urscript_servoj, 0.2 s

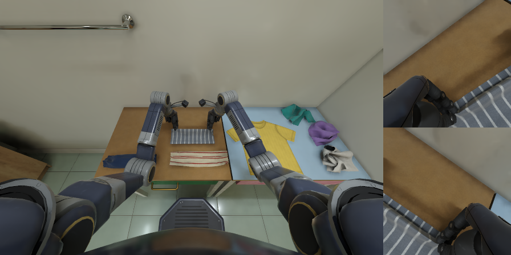R joints 14 42 -38 70 28 -89 23, 542 -105 841, -42 13 -90, 91 6 -41, 0, tips 15 36 125, 24 45 124, 7 48 125, -10 43 56, -22 42 51. L joints -8 37 -4 70 5 -93 13, 541 96 838, -42 -9 -90, -91 4 42, 0, tips 16 -39 125, 24 -50 126, 6 -50 127, -10 -43 56, -22 -42 51. Torso joints 597. Base. Head 0 54. Camera 107 0 1448, 58 0 -82, 0 -100 0
servoj([0.2498, 0.7292, -0.6567, 1.2249, 0.4804, -1.5602, 0.4053]) # right
rq_move(255) # right
set_thumb([0.015, 0.036, 0.125]) # right
set_index([0.024, 0.045, 0.124]) # right
set_middle([0.007, 0.048, 0.125]) # right
set_ring([-0.010, 0.043, 0.056]) # right
set_little([-0.022, 0.042, 0.051]) # right
servoj([-0.1309, 0.6498, -0.0639, 1.2171, 0.0939, -1.6314, 0.2192]) # left
rq_move(255) # left
set_thumb([0.016, -0.039, 0.125]) # left
set_index([0.024, -0.050, 0.126]) # left
set_middle([0.006, -0.050, 0.127]) # left
set_ring([-0.010, -0.043, 0.056]) # left
set_little([-0.022, -0.042, 0.051]) # left
set_torso([0.597])
set_base([0.000, 0.000, 0.0000])
set_head([0.0016, 0.9508])

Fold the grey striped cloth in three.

servoj([0.2214, 0.7632, -0.6470, 1.1234, 0.5057, -1.5359, 0.3785]) # right
rq_move(254) # right
set_thumb([0.016, 0.048, 0.121]) # right
set_index([0.022, 0.042, 0.123]) # right
set_middle([0.006, 0.043, 0.122]) # right
servoj([-0.1280, 0.6895, -0.0613, 1.1157, 0.1039, -1.6065, 0.2022]) # left
set_thumb([0.016, -0.052, 0.121]) # left
set_index([0.022, -0.045, 0.124]) # left
set_middle([0.005, -0.042, 0.123]) # left
set_little([-0.021, -0.041, 0.051]) # left
set_base([0.000, 0.000, 0.0001])
set_head([-0.0008, 0.9508])
